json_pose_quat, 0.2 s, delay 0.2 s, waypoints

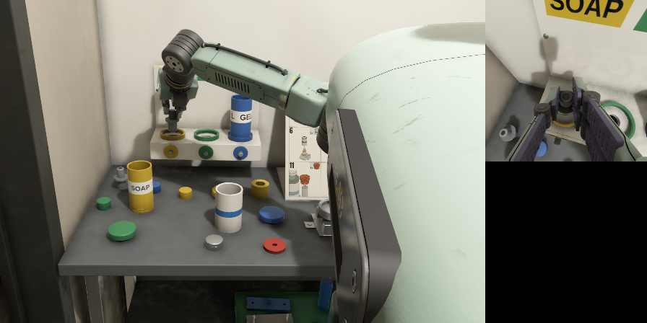R 855 528 192, 65 32 -69, 44 -90 0, 16. Camera -146 216 518, 90 11 -41, 14 -99 4
{"arm": {"position": [0.855, 0.528, 0.192], "rotation": [0.088, -0.896, -0.207, -0.382], "gripper": 0.016}}

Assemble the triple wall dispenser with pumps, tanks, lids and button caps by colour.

{"arm": {"position": [0.855, 0.528, 0.183], "rotation": [0.088, -0.896, -0.211, -0.381], "gripper": 0.009}}
